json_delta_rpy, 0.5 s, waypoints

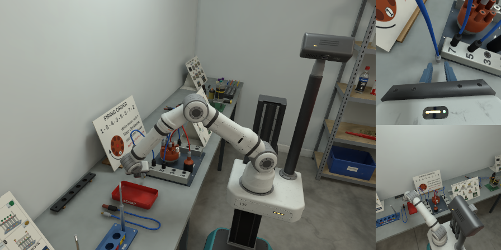R 137 -569 868, -68 -11 -73, -34 92 18, 29. Base. Camera 1143 -61 1716, -86 -24 -45, -30 95 6

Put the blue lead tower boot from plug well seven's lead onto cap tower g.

{"arm": {"position": {"x": -35.5, "y": -10.8, "z": -35.7}, "rotation": {"roll": 0.4, "pitch": -0.3, "yaw": 0.0}}, "base": {"forward": -0.1, "left": 0.0, "turn_left": 0.0}}
